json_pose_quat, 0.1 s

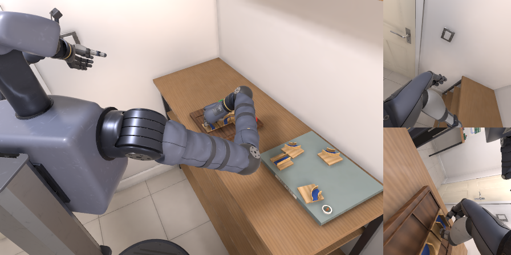R 527 -288 44, 46 33 -82, -56 83 1, 10, tips 15 29 124, 16 62 126, 6 45 63, -10 43 56, -22 42 51. L 490 113 396, 61 -55 -56, -44 -83 33, 96, tips 15 12 123, 21 -106 124, 4 -106 125, -13 -107 122, -28 -104 102. Camera -324 -467 795, 72 23 -66, 19 -97 -13
{"right": {"position": [0.527, -0.288, 0.044], "rotation": [0.283, -0.279, 0.913, 0.093], "gripper": 0.010, "thumb": [0.015, 0.029, 0.124], "index": [0.016, 0.062, 0.126], "middle": [0.006, 0.045, 0.063], "ring": [-0.010, 0.043, 0.056], "little": [-0.022, 0.042, 0.051]}, "left": {"position": [0.490, 0.113, 0.396], "rotation": [0.253, 0.873, -0.139, 0.392], "gripper": 0.096, "thumb": [0.015, 0.012, 0.123], "index": [0.021, -0.106, 0.124], "middle": [0.004, -0.106, 0.125], "ring": [-0.013, -0.107, 0.122], "little": [-0.028, -0.104, 0.102]}}

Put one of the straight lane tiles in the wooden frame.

{"right": {"position": [0.527, -0.288, 0.048], "gripper": 0.011, "thumb": [0.015, 0.027, 0.124], "index": [0.016, 0.064, 0.126], "middle": [0.006, 0.045, 0.062]}, "left": {"position": [0.490, 0.112, 0.396], "rotation": [0.253, 0.874, -0.138, 0.392]}}
